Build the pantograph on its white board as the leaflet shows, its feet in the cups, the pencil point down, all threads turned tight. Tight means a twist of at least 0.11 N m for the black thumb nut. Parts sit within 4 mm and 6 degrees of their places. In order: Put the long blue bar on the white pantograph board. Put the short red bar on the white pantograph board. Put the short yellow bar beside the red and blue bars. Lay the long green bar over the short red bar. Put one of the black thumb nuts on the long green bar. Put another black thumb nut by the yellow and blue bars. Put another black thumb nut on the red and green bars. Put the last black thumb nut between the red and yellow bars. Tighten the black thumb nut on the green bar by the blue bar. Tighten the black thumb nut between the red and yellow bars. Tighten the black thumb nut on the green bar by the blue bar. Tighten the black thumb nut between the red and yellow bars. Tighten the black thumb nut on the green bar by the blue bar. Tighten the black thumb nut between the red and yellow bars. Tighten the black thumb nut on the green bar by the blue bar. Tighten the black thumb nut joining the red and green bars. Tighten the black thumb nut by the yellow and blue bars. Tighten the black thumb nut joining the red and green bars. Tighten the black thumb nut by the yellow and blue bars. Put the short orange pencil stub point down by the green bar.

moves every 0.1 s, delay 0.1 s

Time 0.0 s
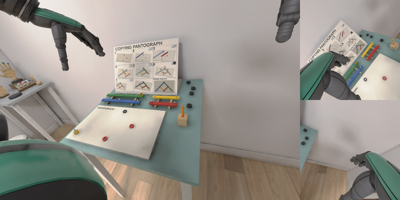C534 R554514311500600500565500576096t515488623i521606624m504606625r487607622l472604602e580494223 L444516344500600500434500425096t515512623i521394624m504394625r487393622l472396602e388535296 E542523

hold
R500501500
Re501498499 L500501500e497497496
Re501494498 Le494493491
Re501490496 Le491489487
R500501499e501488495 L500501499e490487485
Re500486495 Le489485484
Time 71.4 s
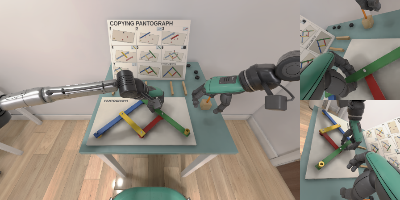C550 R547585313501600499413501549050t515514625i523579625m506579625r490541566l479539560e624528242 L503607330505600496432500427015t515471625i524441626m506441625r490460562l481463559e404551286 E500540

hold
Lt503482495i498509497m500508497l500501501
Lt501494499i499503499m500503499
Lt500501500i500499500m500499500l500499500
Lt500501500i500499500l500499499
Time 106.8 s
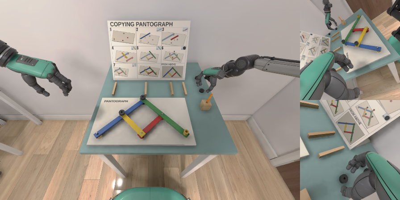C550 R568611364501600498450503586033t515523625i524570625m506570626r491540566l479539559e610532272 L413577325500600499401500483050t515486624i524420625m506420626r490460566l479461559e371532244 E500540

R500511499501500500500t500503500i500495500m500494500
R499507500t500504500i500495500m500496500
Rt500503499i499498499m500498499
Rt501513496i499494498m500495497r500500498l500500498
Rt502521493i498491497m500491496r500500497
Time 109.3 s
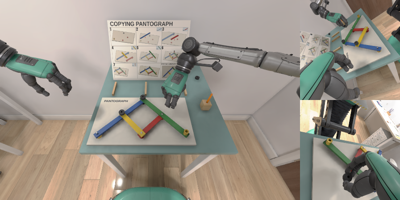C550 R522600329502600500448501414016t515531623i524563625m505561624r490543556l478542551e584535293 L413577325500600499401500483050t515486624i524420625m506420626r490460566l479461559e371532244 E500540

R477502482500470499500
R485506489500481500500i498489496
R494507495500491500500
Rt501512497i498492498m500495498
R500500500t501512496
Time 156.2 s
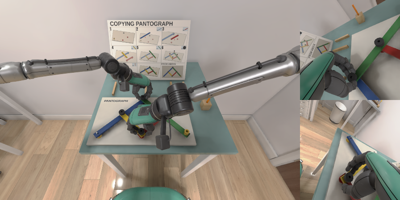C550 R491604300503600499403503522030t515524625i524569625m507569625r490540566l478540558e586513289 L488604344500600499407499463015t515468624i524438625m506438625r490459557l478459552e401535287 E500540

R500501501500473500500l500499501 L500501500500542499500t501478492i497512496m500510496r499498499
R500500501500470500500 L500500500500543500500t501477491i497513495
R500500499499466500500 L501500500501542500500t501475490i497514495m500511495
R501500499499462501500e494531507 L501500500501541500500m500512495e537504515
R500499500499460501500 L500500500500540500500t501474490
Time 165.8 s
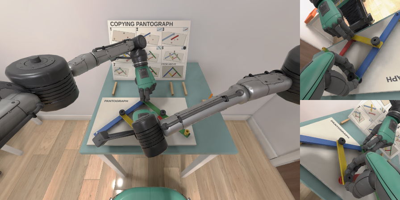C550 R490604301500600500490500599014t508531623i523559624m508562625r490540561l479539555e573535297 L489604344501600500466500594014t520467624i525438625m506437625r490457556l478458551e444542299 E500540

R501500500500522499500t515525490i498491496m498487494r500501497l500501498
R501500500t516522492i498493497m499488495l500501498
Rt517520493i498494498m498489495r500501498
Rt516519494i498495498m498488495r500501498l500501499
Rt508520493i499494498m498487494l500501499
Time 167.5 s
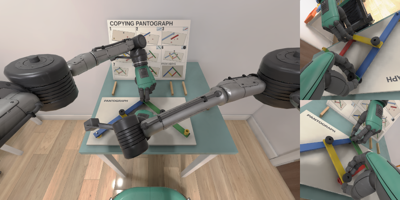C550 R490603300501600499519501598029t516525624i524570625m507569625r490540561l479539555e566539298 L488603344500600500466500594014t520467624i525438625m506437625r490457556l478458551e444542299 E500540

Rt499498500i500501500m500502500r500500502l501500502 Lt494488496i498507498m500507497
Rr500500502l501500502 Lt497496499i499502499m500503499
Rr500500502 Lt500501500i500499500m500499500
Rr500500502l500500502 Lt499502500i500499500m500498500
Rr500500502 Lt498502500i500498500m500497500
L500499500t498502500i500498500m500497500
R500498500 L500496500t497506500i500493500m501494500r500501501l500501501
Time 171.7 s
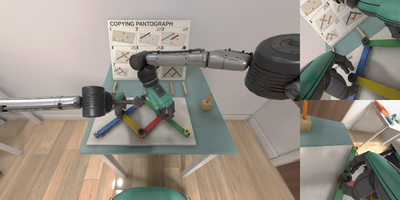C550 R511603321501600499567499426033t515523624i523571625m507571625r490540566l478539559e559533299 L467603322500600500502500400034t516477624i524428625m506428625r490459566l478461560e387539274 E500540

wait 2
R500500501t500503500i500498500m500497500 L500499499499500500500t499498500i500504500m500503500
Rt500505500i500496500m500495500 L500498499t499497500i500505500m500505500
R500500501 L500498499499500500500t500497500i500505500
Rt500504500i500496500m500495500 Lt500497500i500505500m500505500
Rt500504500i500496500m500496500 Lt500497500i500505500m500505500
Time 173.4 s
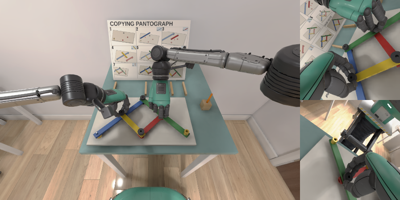C550 R511603322502600500487500401015t515533623i524564624m505563624r490540561l479540555e572536297 L467603322499600499434498425016t516469624i523438625m505438625r490460563l479461557e379535264 E500540

R500499499500557501500t503526489i498487496r500501497l500500498e548497479 L499500500500535499500t500486495i499509497m500508497r500500497l500500498
R500500499500557500500t503524490i498488496m500488494l500501498 L499500500500537499500t500487497i499508498m500507498r500499497l500500498
R500500499500556500500t503522492i498490497m500489496r500501498l500501498 L499500500500540500500t499489497i499507498m500506498l500500498
R500500499501554500500t502519493i498491497m500490496e537488475 L500500500500546500500t499490497i499506498m500505498r500499497l500499498
R500500499501551500500t502518493r499501499l500501499 L500501500500551500500t499492498l500499498e523507529
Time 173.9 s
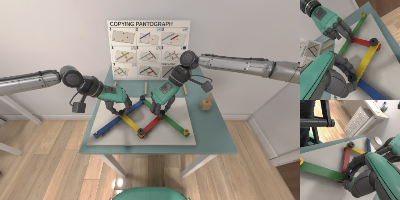C550 R511603322502600499410501457015t515533623i524563624m506563624r490541558l479540552e594535287 L467603323499600500402499479017t515470624i524439626m506438625r490459559l479460554e381536267 E500540

R500500499501546501500t502517494i498492497m500491496 L500501501500555499500t500493498i499505498m500504498r500499498
R500500499501542501500t502516495 L500500501500557499500i499504499l500499499
R500500499500538500500t502517494r500501499 L500500501500558500500r500499499e540504535
R499500499499536500500t502519493i498490497m499490496 L501501501500558500500t500489498i499506499m500504499
R499500499500537500500t502521492r500501499e503505497 L501500501500558500500t500488497i499507498m500505498e543497530
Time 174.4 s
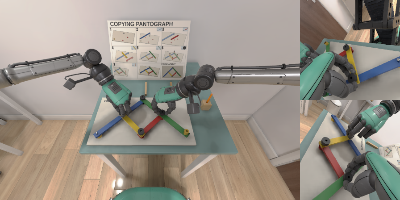C550 R511604321502600499406502534016t515532623i523564624m506563624r490542557l478541551e604526279 L467603323500600500426500567018t515471624i524439625m506438625r490458556l478459551e396539283 E500540

R499500499500540500500t503524491i498489497m499488495 L501501500500558501500
R500500500500544500500t503525490i498488496 L501501500501558501500t500490497i499506498m500504498r499499500
R500500501501548500500t503526490i498486496m500486494 L501500500501558501500t500492498i499504499m500504499e533493515
R499500501501553500500t503525491 L501500500501558500500t499493498m500503499e528481512
R499499501501552499500t503524491i499487496m500487495 L500500501501555500500e524479510
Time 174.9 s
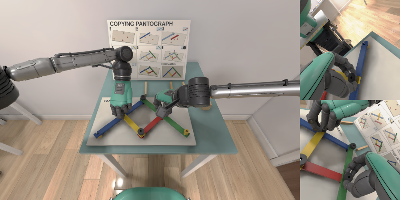C550 R511603321501600498452502588015t515533623i523563625m505562624r490543556l478541551e602531280 L467603322501600499518500598017t515471624i524439626m506438625r490457556l478459551e415538294 E500540

R500499501500535499500t503522492i499489497m500489496 L500501501501536501500t499494498
R500500501500515499500t502519493i499491497m501491496 L500501500501515501500t499494499m500502499r500500501
Rt502515495i498493498m501492497 Ll501500501
R500500500t501507498i499497499m501496499r500501499l500501499 Lt499491498i499505498m500504499
Rt501506499i499498499m500497499 Lt499493498i499504499m500503499
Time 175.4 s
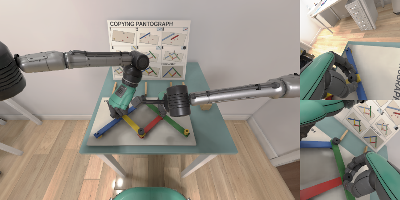C550 R511603322501600499500501600017t515531624i524563625m506563625r490543556l478542551e593534287 L468603323501600500564500577018t515471624i524439626m506438625r490457557l479459552e421532297 E500540

Rt500502500i500499500m500499500r500500499l501500500 Lt500498500i500501500m500501500l500500499
Rt500501500i501500500m499500500r500499501l500499501 L500500500500501500500t500501500i500499500m500499500r500500499e502495501
Rt500500499i500501500m500501500 Lt500502500i500499500m500498500e502494501
R500500499500497500500t500499499i500501499m500502499 L500501500500497500500t500502500i500498500m500498500
R500500500500480500500t500498500i500502500m500503500 L500500501501479500500t500503500i500497500m500497500e497498499
R501499500500460500500t500495500i500505500m500505500r500500501l501500501 L500499501501460500500t500504500i500494500m500495500r500501502l500501501
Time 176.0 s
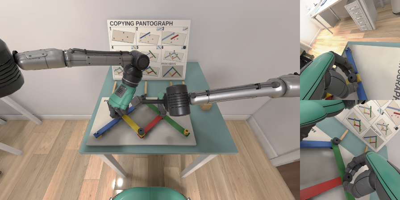C550 R511603321501600499499501600020t515530624i524565625m506564625r490542556l478541551e594534287 L468603322500600500564500577022t515473624i524437626m506436625r490457557l478459551e421531297 E500540

R502498499500449500500m500505500r500499504l500500503e529487476 L500498501501450500500t500502500i500494500m500495500r500502504l501502503e482503494
R501499499500448500500t500496500i500503500m500503500l500500504 L499500499500448500500r500501503l501502505
R500499500500452501500r500499507l500499503 L499499500500449500500r500503504
R500499501499457501500r500499505l501497504 L498500500500450500500i499500500r500502504
R501498501500461501500r500499505l501498503 L499499500500451499500l500500502
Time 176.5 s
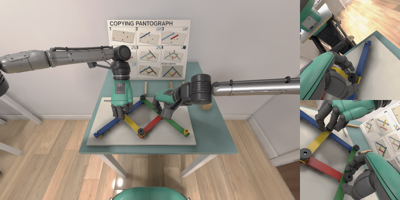C550 R511603321503600499428503570030t515525624i524569625m506570625r490541561l478541555e604528278 L467602323499600501489499599030t515476624i524430626m506431625r490459561l479461555e412533293 E500540

R500499501500463501500r500500502l501499503 L499500499500450499500e463501477
R500499501500462501500e495515505 L499499499500451499500r500500502l500500502
R500499501500459501500r500500501l500500502 L499499499500452500500
R500500500499455501500l500500501 L500500499501452500500r500499502l501500502
R500500500499450501500 L500500499501450500500e469493470
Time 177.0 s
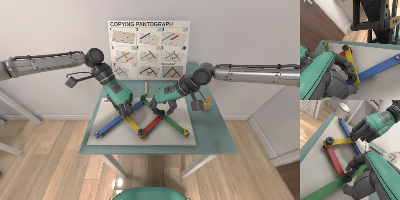C550 R511603321503600499400503509030t515524624i524569625m506570625r490540566l479539559e603531280 L467603323499600500417499556030t515476624i523431626m506431625r490461565l478461558e395534282 E500540

R499500500500448501500 L499500499501449499500
R499499500500448501500e464508524 L499500499501450499500
R499499500500449500500 L500499499501454499500
R500499500500451499500 L501499498500459500500
R500501500500452499500e459500518 L501500498500462500500
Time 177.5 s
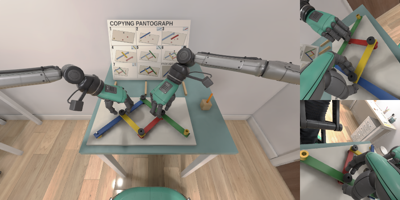C550 R511603321501600499437500423030t515524624i524569625m506570625r490540566l478539559e584538293 L467603323499600500406499467030t515476624i523431626m506431625r490460566l479461559e381528267 E500540

R500500501500451500500e458492516 L501499499500461500500e495506492
R500500501501450500500 L501499499500459500500
R500500501501448499500e462492510 L500499500500455500500e501520502
R500500500501447499500 L501499501501451500500
R500500501501446499500e471491505 L501500501501448500500
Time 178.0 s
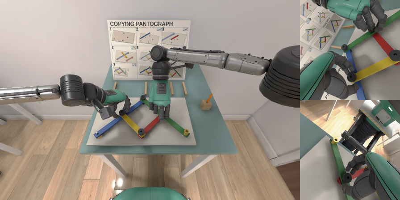C550 R511603322500600499519499402030t515524624i524569625m506570625r490540566l478539559e565535299 L467603322500600498451498413030t515476624i523431626m506431625r490460566l479461559e381534267 E500540

R501500501501451499500 L501499502501452500500
R501500501501469499500 L501499501501469501500
hold
hold
Rt500499500 Lt500499500i500502500m500501500
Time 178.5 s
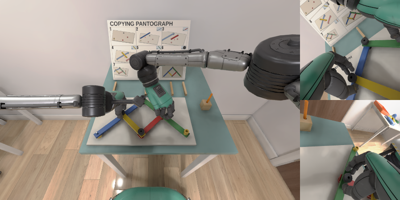C550 R511603322501600499567499426030t515524624i524569625m506570625r490540566l478539559e559533299 L467603322500600500503500400030t515476624i523431626m506431625r490460566l479461559e387537275 E500540

R499500499t500503500i499496500m500495500 L499501500t500495500i500507500m500505500
L498501500
Lt500495500m500505500
Rt500503501i500496500m501496500 Lt500497499i500503499m500502499
Lt501486496i499508497m500506497r500499498l500500498
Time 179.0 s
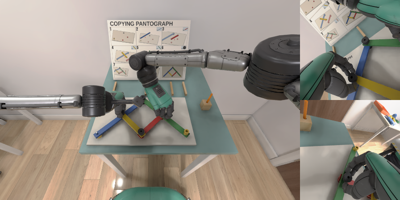C550 R511603322501600499567499426023t515527624i523566625m506565625r490540566l478539559e559533299 L467603322499600499503499400020t515472625i524436626m506436625r490460566l479461559e387537274 E500540

R500499500500503500500t500503500m500498500 L500500500499503500500t502477491i498513495m500510495r500500497
R500500500500522500500t501503499i500499500m500499499e506502499 L500500500499521500500t502476491i498513495l501500497
R500500500501542500500t501512497i499495499m499495498r500500498l501501498 L500500500500540500500t503476491i498514495m500510496r500500497
R501500500501554500500t502519494i499491497m499490496r500500497 L499500499500548500500t503479493i498514496m500508497r500500497l501499498
R501500500500556500500t503521492i498489496m499489495l501500497e533507494 L499500499500546499500t503478492i498515495m499509497l500500498e487489481
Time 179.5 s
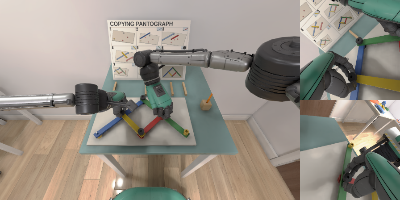C550 R511603322502600500535500406017t514531624i524564625m506562625r490540565l479539558e565536299 L467603322499600499468499405016t515468623i524437625m506439624r490460562l479461556e381535267 E500540

R501501500500556501500t503521493i498488496m500488496r500500497l500500498 L500500499499542499500t502479492i498514495m499508497r500500497l500500498
R501500500500556501500t503519494m500490496r500500497l500500498e544501487 L500501500499538499500t501482494i498512496m500506498l500500498
R501500500501557500500r500500497l500500498 L499501500500535499500t501485495i498510497m500505498r500499497l500499498
R501500500501557500500t503517495i499490497m500492497r500500497l501501498e548497479 L499500500500534499500t501486496m500504499l500499498
R501500499501557501500t503515496i499492498r500500497l500501498 L499501500500536500500t501488496i499509497r500499498l500499498
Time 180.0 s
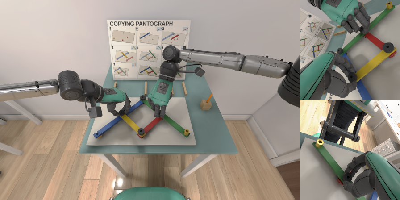C550 R511603322503600500441501419015t514531624i523562625m506561625r490540561l479540555e586537292 L467603323499600499415499447016t516468624i524437626m506438624r490460559l479460553e380531265 E500540

R501500499501556501500t502513496i499493498m500494498l500501498e543491474 L500501500500540500500t501489497i499510497r500499498
R500500499501554501500t502512496i499494498m500495498r500501497l500500498 L500501500500546500500m500504498l500499499
R500500499501551501500t502510498i499495499m499496499l500501498 L499501500499551500500t501488496r500499499
R500501499501546501500t502509498i499496499e519480484 L499501500499555500500t501487496i498510497r499499499
R500500499500542500500i499495499r499501499l500501499 L500501500499558500500t501486496i498511497m500505498r499498499
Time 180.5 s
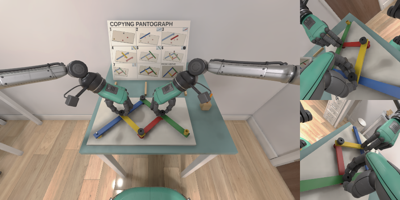C550 R511604321502600499400502501016t514530624i524562625m506561625r490541557l479541552e602530281 L467603323499600500402499521016t515469624i524437625m506438624r490458556l478459551e389536277 E500540

R499500499500538500500 L500501500500559500500t501485496m500506498e540504535
R499501498500536500500t502507498i499496499m500497499r499502499 L500500500500559500500t501484495i498512496
R499501498500536500500i499497499 L499500500500558500500
R499501498500539500500t502506499m501498499r500501500 L500501500500558501500t501488497i499510497m500504499e541498524
R499501499501544500500r500500501l500500501 L500501500500558501500t502490497i499508498m500503499
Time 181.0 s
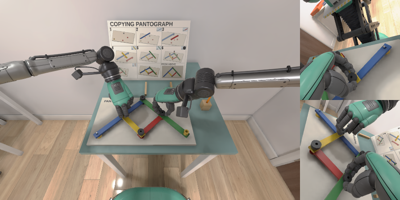C550 R511604321502600499418503557017t514530624i523562625m506561625r490542556l478542551e603524279 L467603323500600500458500591016t515469624i523437625m506438624r490457556l478458551e405538289 E500540

R498500499501548500500t503508498i500495498m500496498 L500501500500559501500t502489497e534492515
R498500499501552500500t503509498 L500501500500558500500t502488496i499509497m500504498
R498500499501552500500r500501499l500500499 L500500500500555500500e523482508
R498500499501535499500t503510498i499495499 L500501500500536500500
R498500499500515499500t503512497i499494499m500494498 Lt501486496i498510497
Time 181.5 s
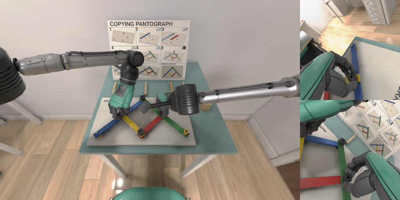C550 R511603322501600500494500600017t514530624i524562625m506562625r490543557l478542551e593532287 L467603323500600499560500580016t516469624i524437625m506439624r490457556l478458551e422532297 E500540

Lt501487496i498509497m500503499
Rt503510497 Lt501484495i498511497m500505499
Rt503507498i499495498m500496498 Lt501487497i499509498m500504499
Rt501502500i500498500m500499500 Lt500496499i500503499m500501499
Rt500499500i500501500m500501500 Lt500501500i500499500m500500499
Rt500499500i500502500m500501500 L499501500t500501500m500499500
R499500499499497500500t500498500i500502500m500502500 L499500500500497500500t500502500i500498500m500498500
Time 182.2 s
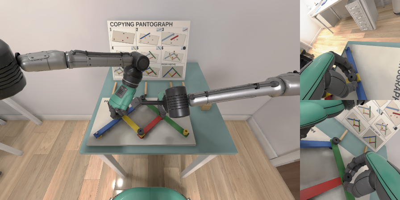C550 R511603322501600500500500600018t514530624i524563626m506563626r490543556l478542551e592532288 L467603323500600499564500577018t515470624i524436626m506438624r490457556l478458551e422532297 E500540

R500500499499479500500t500498500i500502500m500502500 L499499500501480500500t500502500i500498500m500497500e495500499
R500500499499460499500t501495500i500504500m500506500r500499501l500499501 L499499500501461500500t500503500i500496500m500496500
R501499499499449500500t501496500m500506500r500500503e529488477 L499499500501450500500t501503500e481505494
R501499499499448500500r500499505l501498505 L499499500500448500500t500501500
R501498500500453501500t501499500m500501500r500499503l501499503 L499499500500449500500t500501500i500498500m500498501r500501502l500500503
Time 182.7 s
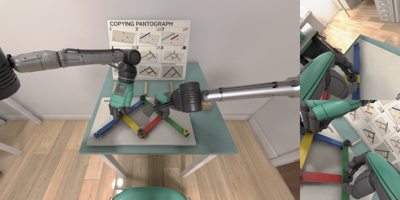C550 R511603321502600498448503585029t514525624i524568626m506570626r490543558l477541552e602528280 L467603323499600501516499599027t515474624i524432626m506434624r490457556l478458551e415533294 E500540

R500499501500459501500r500498506l501499506e504486495 L499499500500451499500m500498501r500502506l500501504e469502485
R500499502500462501500 L499500500500452499500m500498501r500502504l501502506
R500499502500464501500r500499504l501499504 L499499500500451500500r500502506l501501503
R500500501500463501500r500500502l500500502e498517504 L499500499500451500500t500501500m500499500r500501505e463498475
R500499500500460500500 L500499499501452499500l500500502
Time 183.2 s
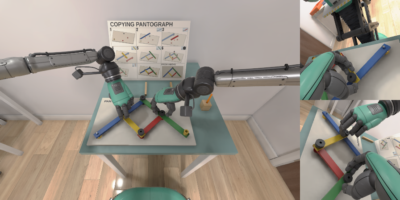C550 R511604321503600499405503532030t515524624i524569626m506570626r490541565l479539559e603526280 L467603323499600500434499576029t515475624i524431626m506432625r490460562l478460557e398534285 E500540

R501500499499455500500r500500501 L500499499501452499500
R500499500499450501500l501500500 L499499499501450500500r500500501e469492469
R499500500499448501500 L499500499501450500500r500500501
R499499500500449501500 L500499499501452500500l501500501
R500500500500450500500e463507522 L500500498500454499500e484488479
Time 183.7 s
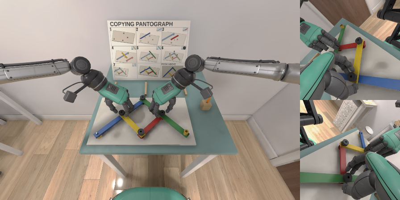C550 R511603321502600499409501460030t515524624i524569626m506570626r490541566l479539559e595535286 L466603323498600500400498508030t515475624i524431626m506431625r490460566l478460558e386531273 E500540

R500500500500451500500 L501499499500458499500
R500500500500451500500e458500519 L501499498500460500500l500501501e491499487
R500500500500450499500e457494516 L501499498500461500500e493512490
R500500501501449499500 L500500499501459500500
R500500501501448499500e460493511 L500500500501455500500e501518502
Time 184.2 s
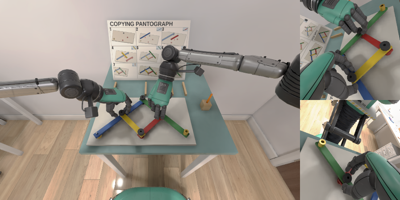C550 R511603321500600499472499404030t515524624i524569626m506570626r490540566l479539559e575537296 L467603322499600499421498439030t515476624i524431626m506431625r490460566l478461560e380529265 E500540

R500500501500447499500 L501499502501451500500
R500500501500446499500e470491504 L501499501501448500500
R500500500501450499500 L501499501501451501500
R501499500501467499500 L501499501501468501500
R501500500 L500501500500486501500
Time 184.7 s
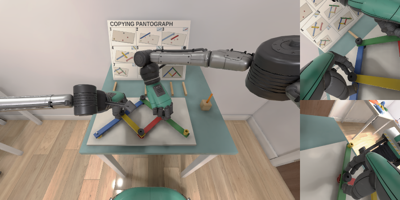C550 R511603322501600499563498423030t515524624i524569626m506570626r490540566l479539559e559533299 L467603322500600499498499400030t515476624i524431626m506431625r490460566l478461560e387537274 E500540

hold
hold
R500500500501500500500t500502500i499496500m500497500 L500500500t500498501i500504500m500502501
R500500501t500504500i499494500m500495500 Lt500496501i500506500m500504501
Rt500504500m500495500 Lt500496500i500506499m500504500
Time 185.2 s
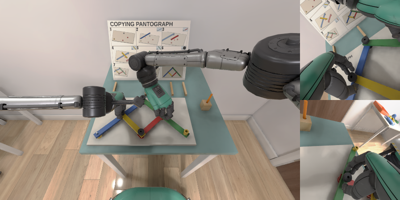C550 R511603322501600499567498426027t515525624i524567626m506568626r490540566l479539559e558533299 L467603322500600499504499400028t515475624i524432626m506432625r490460566l478461560e387537274 E500540

Rt500504500i500496500m500495500 Lt500495500i500504500m500505500
Rt500504501i500499500 Lt500490497i499506498m500505498r500500499l501500499
R500500500501503500500t501507498i500495498m500496498r500500499 L500499500500503500500t501480493i498510497m500509496r500500497l501500497
R500500500501522500500t501515495i499491497m500493496r500500497l500500497e506502500 L500500500499521500500t503471489i498515495m500512494
R501501500501542501500t501515494 L500500500499541500500t503476491m500510496r500500497
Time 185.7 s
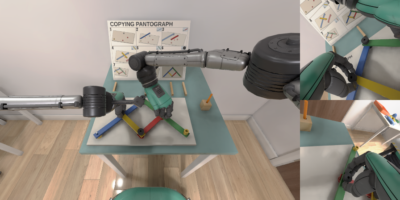C550 R511603322502600500565499424018t515530624i524563625m506563625r490541566l479539559e559533299 L467603322499600499500499400016t515469624i524437625m506438624r490460564l479461558e386537273 E500540

R501500500500554501500t502513496r500500497l501500497e526507496 L499500500500549500500r500500497l501499497
R501500500500556501500t502511497r500500497l501501498 L499500499500547499500t502479493i497513496m499508497
R500500500500557501500t502513496l501501498e538504491 L499500499500542499500t502483494i497511496m500507497r500500497
R500501499500556501500t503514495m499492497r500500497l500500498 L499500500500538499500t501486495i498509497m500505498r500500497l500500498
R500500500500556501500t503517495i498491497l500500498e546499484 L499500500500535499500t501489497i499508498m500504499l500500498
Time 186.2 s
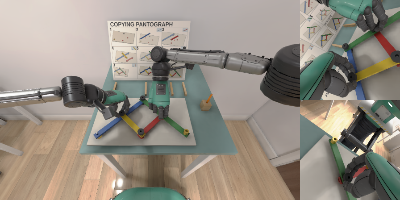C550 R511604322502600500486501401017t515531624i524562625m507563624r490540561l479540555e572536297 L467604322499600499435498424016t515468624i524437625m506438624r490460561l479460555e380534265 E500540

R500500499500556500500t503519494i498490497m499491497r500501497l500500498 L500500500500535499500t501491497i499507498m500503499r500499497l500500498
R500500499500557500500t502517495i498491497m500492497l500501498 L499500500500536500500i498509498l500499498
R500500500501556501500t503518494i498490497m500491497r500501498l500501498e543492474 L499500500499539500500
R500500500501554501500t502512497i499494498m500494498r500501498 L500500500499545500500t501489497m500504498r500499499
R500500500501551501500t502513496i499493498l500501499e527481479 L500500500500551500500t501488497i499511497m500505498l500499499e522507528
